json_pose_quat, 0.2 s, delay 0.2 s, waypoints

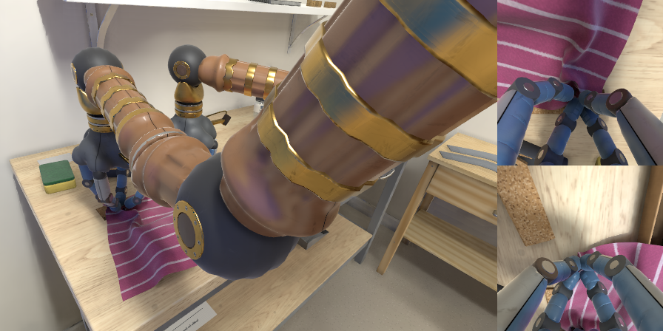R 688 56 935, 0 0 -100, -69 72 0, 3, tips 0 -10 181, 12 -1 180, 0 13 181, -14 0 181. L 712 225 932, 0 0 -100, -74 68 0, 0, tips 0 11 179, 25 0 176, 3 -4 178, -13 -2 179. Base. Camera 161 407 1367, 59 -63 -51, -68 -72 10
{"right": {"position": [0.688, 0.056, 0.935], "rotation": [0.000, 0.374, -0.927, 0.001], "gripper": 0.003, "thumb": [0.000, -0.010, 0.181], "index": [0.012, -0.001, 0.180], "middle": [0.000, 0.013, 0.181], "ring": [-0.014, 0.000, 0.181]}, "left": {"position": [0.712, 0.225, 0.932], "rotation": [0.001, -0.402, 0.915, 0.002], "gripper": 0.000, "thumb": [0.000, 0.011, 0.179], "index": [0.025, 0.000, 0.176], "middle": [0.003, -0.004, 0.178], "ring": [-0.013, -0.002, 0.179]}, "base": [0.000, 0.000, 0.000]}

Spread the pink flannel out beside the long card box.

{"right": {"position": [0.687, 0.056, 0.935], "rotation": [-0.002, 0.367, -0.930, -0.001], "gripper": 0.000, "thumb": [0.000, -0.001, 0.176], "index": [0.002, 0.000, 0.175], "middle": [0.000, 0.001, 0.174], "ring": [-0.001, 0.000, 0.175]}, "left": {"position": [0.698, 0.225, 0.962], "rotation": [0.003, -0.403, 0.915, 0.001], "gripper": 0.001, "thumb": [0.000, 0.006, 0.177], "middle": [0.000, 0.002, 0.174], "ring": [-0.006, 0.000, 0.175]}}
